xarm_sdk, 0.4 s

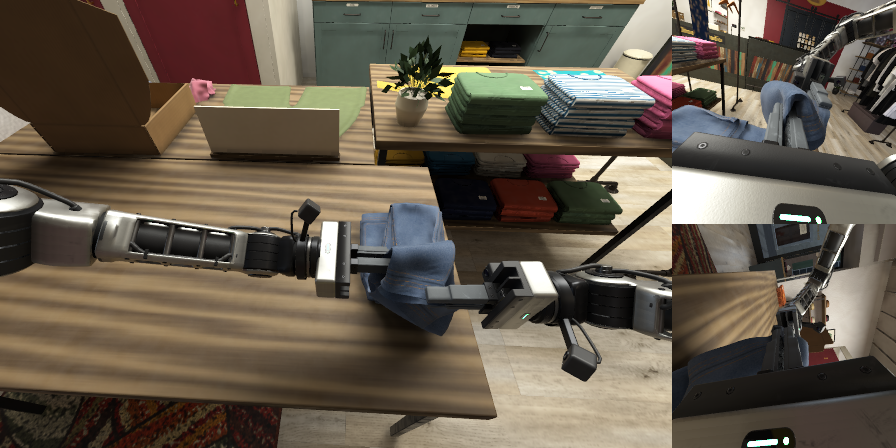R 289 -133 998, 5 100 -8, -4 8 100, 4. L 352 -95 992, -5 -100 0, -100 5 0, 6. Base. Head 0 49. Camera 118 0 1341, 66 0 -75, 0 -100 0
right.set_servo_cartesian([289.3, -133.1, 998.0, 94.6, 2.8, 177.4])
right.set_gripper_position(28)
left.set_servo_cartesian([352.4, -95.0, 991.7, 90.3, -89.9, -3.2])
left.set_gripper_position(46)
base.move(0.0, 0.0, 0.0)
head.move(-0.1, 48.6)

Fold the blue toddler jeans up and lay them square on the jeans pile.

right.set_servo_cartesian([290.3, -133.0, 1015.7, 95.5, -12.7, 175.9])
right.set_gripper_position(36)
left.set_servo_cartesian([352.3, -94.9, 991.9, 29.9, -89.8, 57.2])
left.set_gripper_position(56)
head.move(0.1, 48.6)
